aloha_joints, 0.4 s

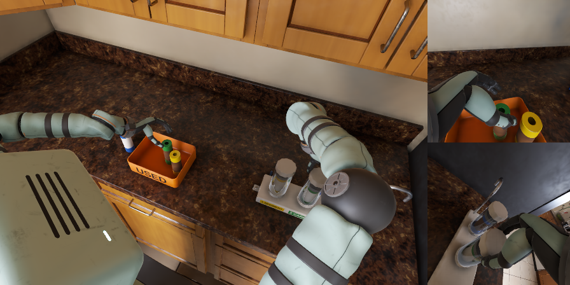R joints 126 44 -134 74 150 -111 174, 551 -308 178, 0 0 -100, -26 -96 -1, 52, tips 13 6 104, 18 71 105, 3 71 105. L joints 58 86 -58 125 63 -36 111, 498 186 140, 14 -70 -70, -98 -20 1, 56, tips 12 -4 104, 17 -73 105, 3 -74 105. Torso joints 274. Base. Camera 78 -210 777, 57 29 -77, 46 -89 1
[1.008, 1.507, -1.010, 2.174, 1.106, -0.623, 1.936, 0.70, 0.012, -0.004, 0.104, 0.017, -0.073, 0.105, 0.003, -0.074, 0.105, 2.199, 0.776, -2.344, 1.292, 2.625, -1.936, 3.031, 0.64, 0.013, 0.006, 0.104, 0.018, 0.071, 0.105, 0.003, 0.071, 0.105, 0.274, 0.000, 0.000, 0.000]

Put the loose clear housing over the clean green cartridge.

[1.007, 1.507, -1.010, 2.175, 1.105, -0.625, 1.938, 0.69, 0.012, -0.005, 0.104, 0.017, -0.073, 0.105, 0.003, -0.074, 0.105, 2.212, 0.882, -2.263, 1.468, 2.360, -1.817, 2.844, 0.73, 0.013, 0.002, 0.104, 0.018, 0.076, 0.105, 0.003, 0.076, 0.105, 0.274, 0.000, 0.000, 0.000]
